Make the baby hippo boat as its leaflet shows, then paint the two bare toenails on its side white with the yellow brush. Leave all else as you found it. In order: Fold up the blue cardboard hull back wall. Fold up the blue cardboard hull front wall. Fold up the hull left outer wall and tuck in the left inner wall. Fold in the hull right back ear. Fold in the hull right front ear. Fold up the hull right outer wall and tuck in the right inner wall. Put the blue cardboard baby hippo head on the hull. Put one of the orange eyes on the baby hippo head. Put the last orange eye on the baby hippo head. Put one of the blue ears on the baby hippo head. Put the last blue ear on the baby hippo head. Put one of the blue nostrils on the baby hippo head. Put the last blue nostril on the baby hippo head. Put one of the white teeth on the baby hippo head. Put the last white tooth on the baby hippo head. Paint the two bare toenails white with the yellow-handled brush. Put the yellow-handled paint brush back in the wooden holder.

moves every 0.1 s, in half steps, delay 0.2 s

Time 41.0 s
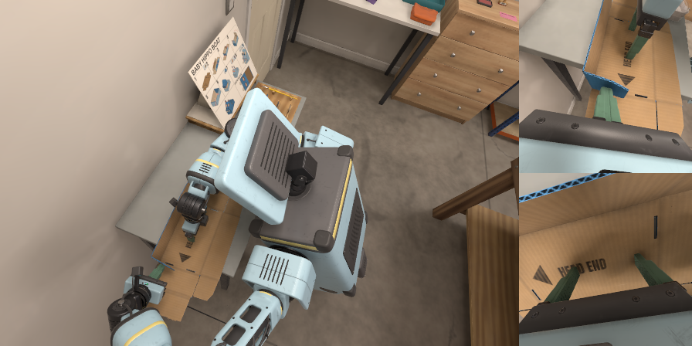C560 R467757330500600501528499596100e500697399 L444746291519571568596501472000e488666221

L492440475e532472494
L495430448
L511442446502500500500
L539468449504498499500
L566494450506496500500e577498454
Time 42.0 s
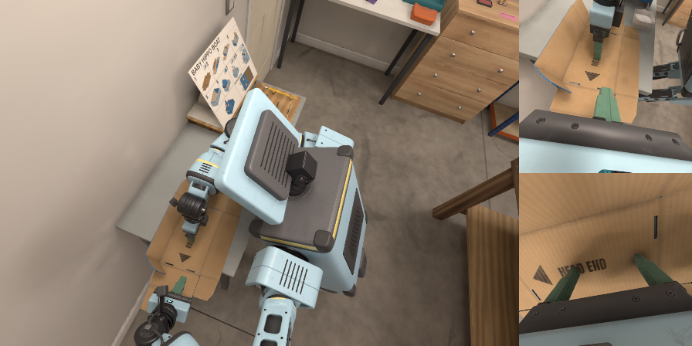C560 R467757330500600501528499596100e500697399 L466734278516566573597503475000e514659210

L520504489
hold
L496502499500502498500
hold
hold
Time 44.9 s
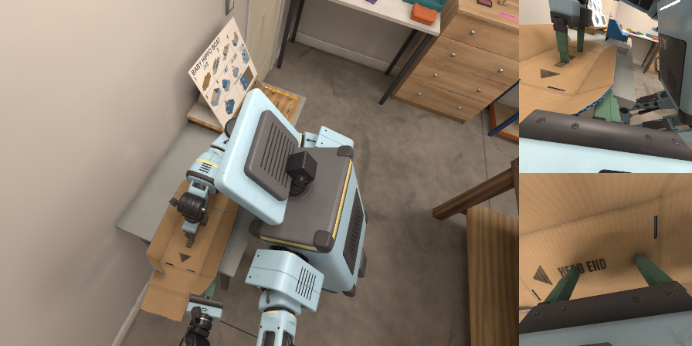C560 R467757330499600500528500596100e500697400 L485749284518531593598502480000e522683196

L438474526457502511500
L435492527457502511500e450500513
L434506525458502513500e440524509
L473506507471502507500e472512505
L536500481487504499500
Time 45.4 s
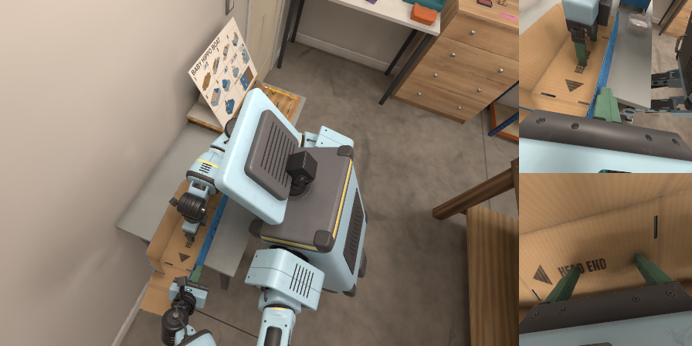C560 R467757330499600501529499596100e500697399 L473743290516564575597503476000e517678199

L581502463495506495500
L596514462
L557522449
L496524425
L447520429
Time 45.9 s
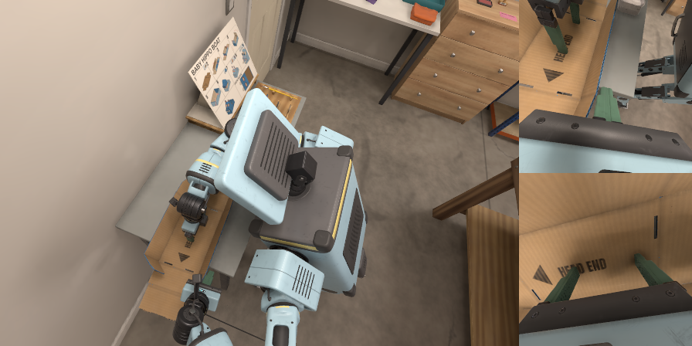C560 R467757330499600501529499596100e500697399 L487745283519571568596500473000e525671200

L426512459
L423500497
L425490523
L438492549
L455494569
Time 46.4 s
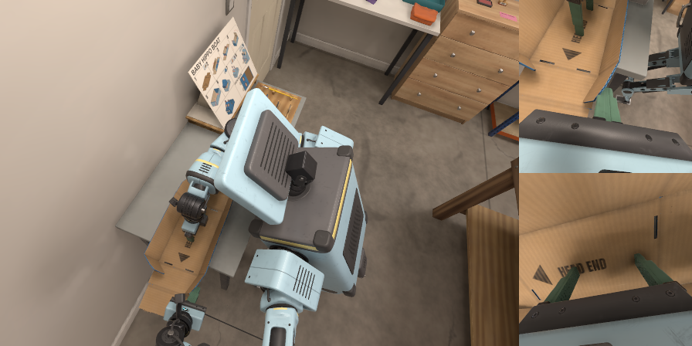C560 R467757330499600501529499596100e500697399 L472747273519571568596500473000e523676199

L481502579
L503510580
L510492547
L499456494
L485432458
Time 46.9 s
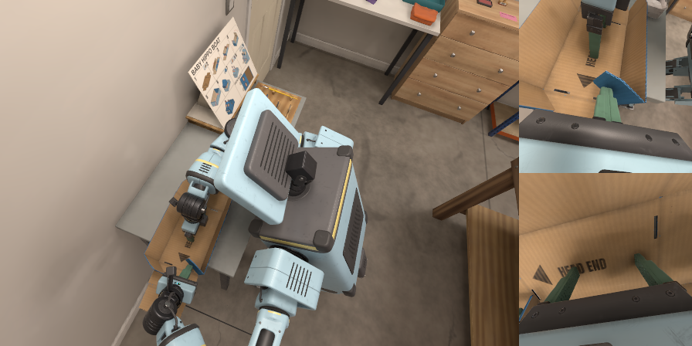C560 R467757330499600501529499596100e500697399 L466747291520571567596500472000e507690199

L483426449
L489446464
L494476485
hold
hold
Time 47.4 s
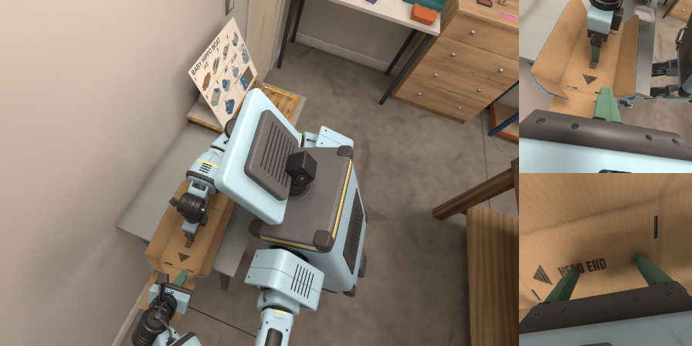C560 R467757330499600501529499596100e500697399 L464731283519571568596500473000e514682199

hold
R501496506498498499510 L503508479515496502536e532476498
R501468514 L505512455531492507500e561460497
R501442518496502501500 L508510442535486510500e570476493
R499442519496510499500 L512512439538486511500e567502487
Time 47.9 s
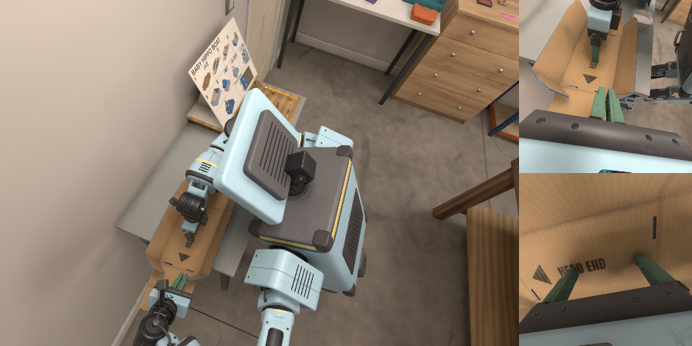C560 R467756331500600501528499596110e500696399 L464732279517566573597503475012e516680198

R491452523493518498500 L513514435542486512500
R482468517488532495500 L517522436544484512500
R474480504484546494500 L527532444545484514500
R469488493482556492500 L539546457543486514500
R467488492481558490500 L549560473539488515500
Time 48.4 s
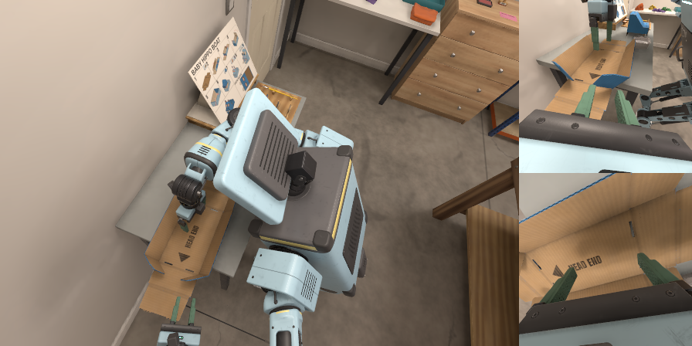C560 R464743336502600493546505589110e502691406 L468736263499534594598520494036e534681196

R467488490479558491500 L550570485535488516500
R465490490480558493500 L545574489533488515500
R465490492482558492500 L527580491523492511500
R465488492482558492500 L505588495
R463488493480558493500 L474576504
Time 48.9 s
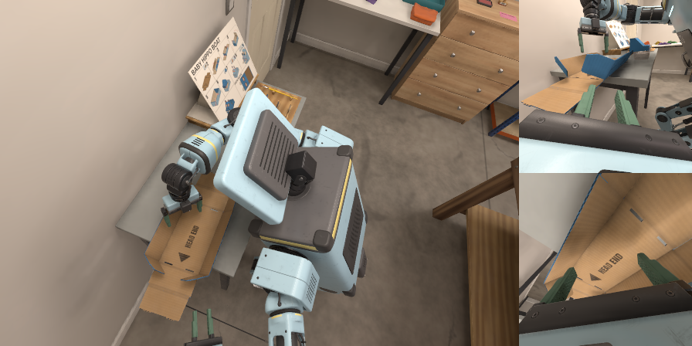C560 R455740334500597474586513550110e502693409 L480753257485499599593533515036e537693193

R464488495480558493500 L448550513500500498500
R470504495482550494500 L425526523
R478530495488534495500e503514512 L414510526
R487558497493518498500 L431500521
R494576500498508499500 L468498510
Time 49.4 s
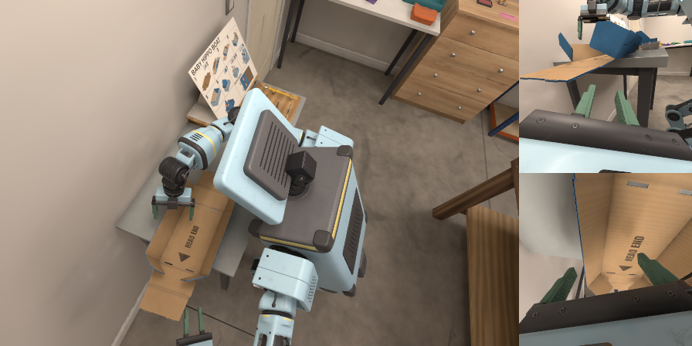C560 R446741332489591460599511498110e502696412 L465767260484497599593533516036e516706194

R500568500 L494500501
R502538500
R502516500
R500512500
R500512500
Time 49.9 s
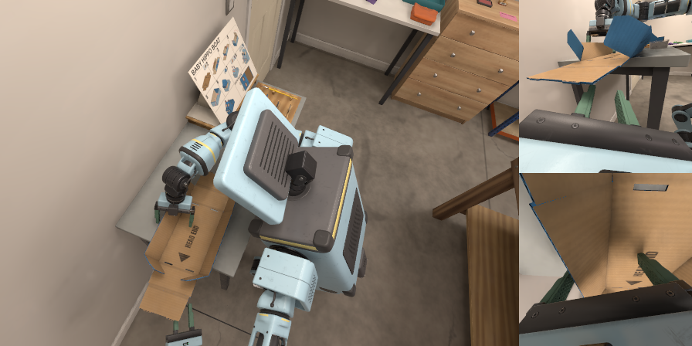C560 R446754332488591460599511494110e502703413 L461767262484497599593533516036e514707195

R500512500
R500516500
R500520500
R500522500
hold
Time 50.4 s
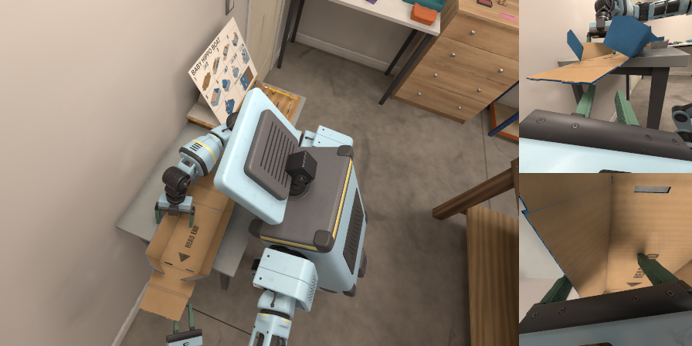C560 R446755332489591459599509494110e502704413 L462767262484497599593533516036e514707195

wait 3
L500500500
hold
L500500500
hold
hold
R500524500 L505482505500498508500
R500526500 L513462509500496516510
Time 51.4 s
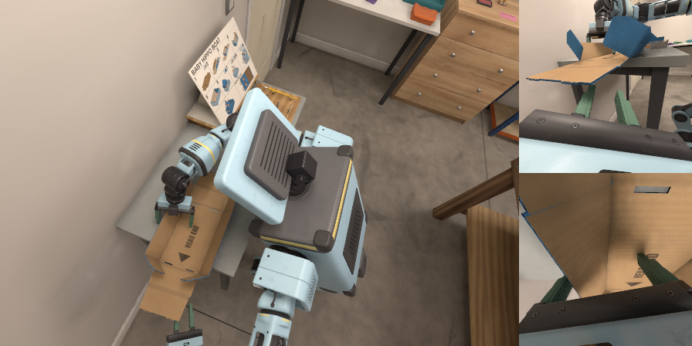C560 R446755332490591459599508494110e502704412 L462767262484497599593533516036e514707195

L517454510501494518500
L515454509502494516520
L516456513503496514500e548492492
L517458516503496512515e548496494
R504526499 L520464524503494505500e542494496
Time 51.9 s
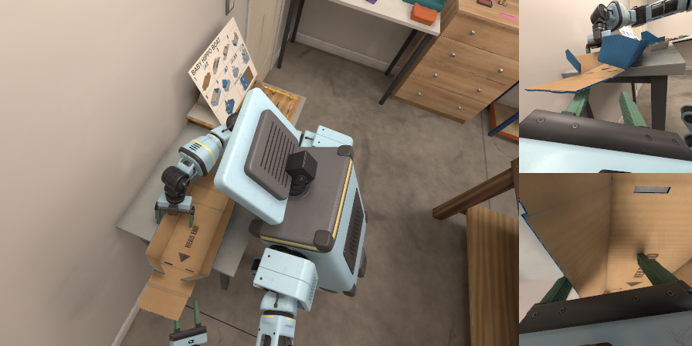C560 R446755332490590458600508494109e502704412 L465758264481495598588544520060e523703193

R506526499504500507496 L519466528504494501514e536492497
R508526498 L518470531504492499500e539500499
R510526500503498505492 L518472532502490501514e549508498
R508526498 L517476535501486506500e562526499
R506526499504500507495 L512480538500484508505e568542501
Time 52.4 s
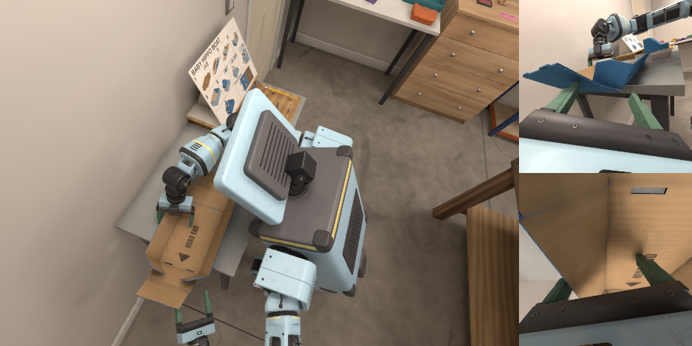C560 R447755332490590458600508494099e502705413 L471748271474491596584547527095e537702192

R510528500 L506478540497488511500e550540504
R510528500503500505492 L497476538491494515500e526528504
R516528498 L490476535488500519500e500514500
R514528499503500505489 L485476533487506524487e481514499
R518530498 L484480533484514527500e469520500
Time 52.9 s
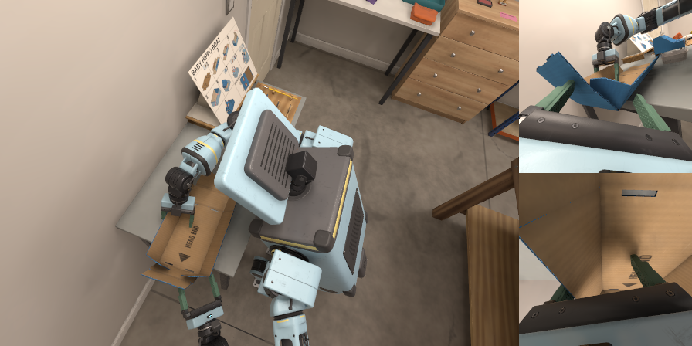C560 R449755332490590458599509494085e502704415 L473742280465490593576555534107e548710192

R512528499503500505486 L485484531482518527481e461518500
R514530499 L488492526476520520500e454492497
R504528501503498503495e501510504 L493498520470522512497e454472497
Re500508502 L497504519466522504500
R500528500 L497508521467520500500
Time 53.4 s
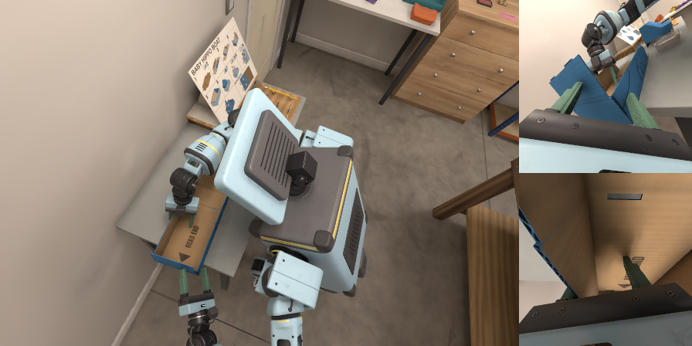C560 R452755331489591459599510493061e503703416 L470737288479499598565575514080e540712192

L499512521467520498500
L499516519467520494494
L500520515468522489500
L497520511468524487494
L497518503470524487500
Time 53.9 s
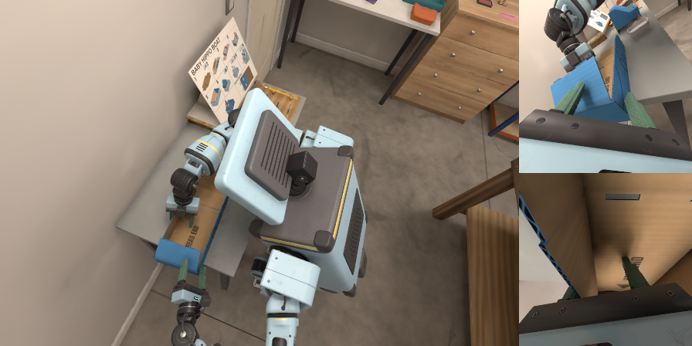C560 R452755331488591460599510493058e503703416 L471739292502532595565572474072e525703193

L495516495471524491497
L494512483470528497500
L492510475470530503512
L490508476472530511500
L489508480475528517516
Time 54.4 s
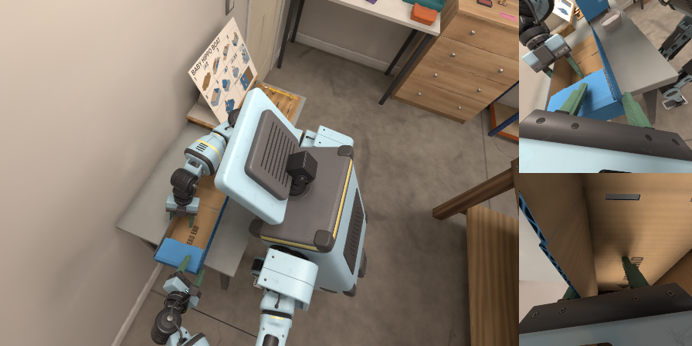C560 R452755331488591460599510493058e503703416 L471742292524553581560558445064e513703195

L489508488478528520500
L487508491481528523505
L486506495488526526500
L486506501493524531495
L485506506498524532500
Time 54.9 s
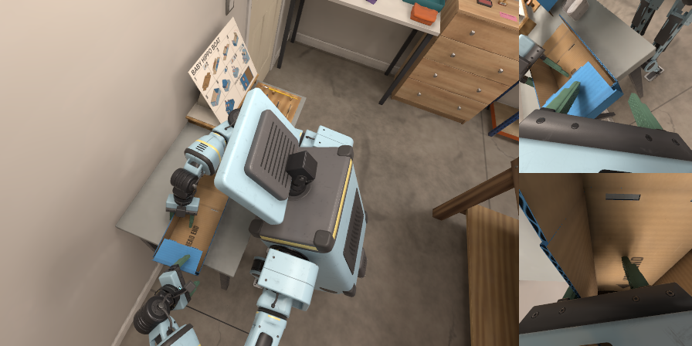C560 R452755331488591460599510493058e503703416 L468742287532574559530552420088e503705199

L485506506500526531495
L486504510506524532500
L489504513512524530494
L491504515513522526500
L494506516510520522494
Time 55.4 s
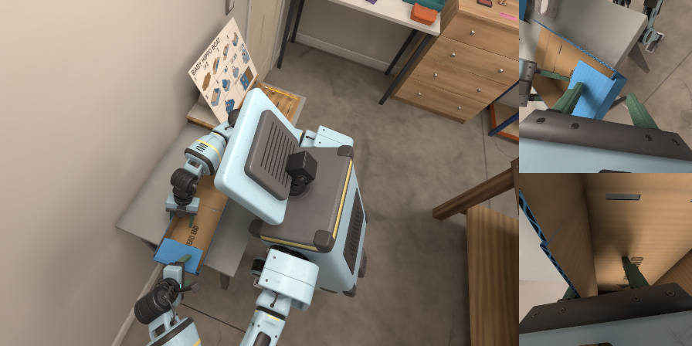C560 R452755331488591460599510493058e503703416 L465743289523581554498556417078e501705200

L498508515494516510500
L502512510479514497493
L503514505467512490500
L504514499462512487495
L501514498460510487500e432500548
